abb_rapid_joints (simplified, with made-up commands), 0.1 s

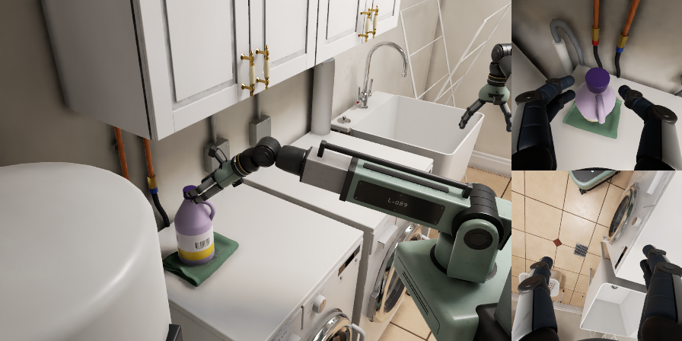R joints 2 112 143 0 -112 -69, 573 -183 285, 0 0 -100, 38 93 0, 126, tips 0 -75 146, 12 74 147, -12 74 147. L joints 63 100 83 0 -47 90, 362 787 261, 36 71 -60, 89 -45 0, 64, tips 0 41 145, 12 -40 147, -12 -40 146. Torso joints 663. Camera -710 767 931, 86 -11 -50, -13 -99 -1
T_ROB_R: MoveAbsJ [1.6,111.6,142.9,0.1,-111.6,-69.3], v10, fine, tool0;
T_ROB_R: g_MoveTo 126.1;
T_ROB_R: Set_thumb [0.0,-74.9,145.6];
T_ROB_R: Set_index [11.5,73.6,146.7];
T_ROB_R: Set_middle [-11.5,73.6,146.7];
T_ROB_L: MoveAbsJ [63.2,99.8,82.6,0.4,-46.6,89.8], v10, fine, tool0;
T_ROB_L: g_MoveTo 63.7;
T_ROB_L: Set_thumb [0.0,41.0,145.3];
T_ROB_L: Set_index [11.5,-39.8,146.6];
T_ROB_L: Set_middle [-11.5,-39.8,146.3];
Set_torso [663.0];

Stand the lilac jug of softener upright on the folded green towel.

T_ROB_L: MoveAbsJ [63.1,103.6,61.1,-0.3,-50.8,89.8], v1000, fine, tool0;
T_ROB_L: g_MoveTo 64.2;
T_ROB_L: Set_thumb [0.0,41.1,145.3];
T_ROB_L: Set_index [11.5,-40.2,146.7];
T_ROB_L: Set_middle [-11.5,-40.2,146.3];
